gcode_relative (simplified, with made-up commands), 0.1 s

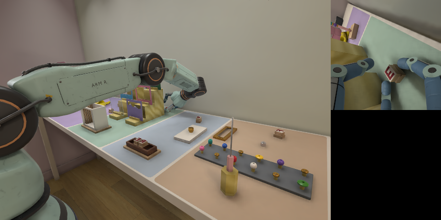R 679 215 35, 5 85 -52, -3 -52 -86, 47, tips 0 -32 146, 27 16 146, -26 16 146. Base. Camera -43 -415 301, 71 64 -29, 65 -76 -6

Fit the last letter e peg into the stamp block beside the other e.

G91 G1 X-0.1 Y-2.1 Z1.0 A0.0 B0.0 C0.0 S46.2
M100 (thumb) 0.0 1.8 -0.6
M100 (index) -2.3 -1.3 -0.4
M100 (middle) 3.8 -2.1 -0.7
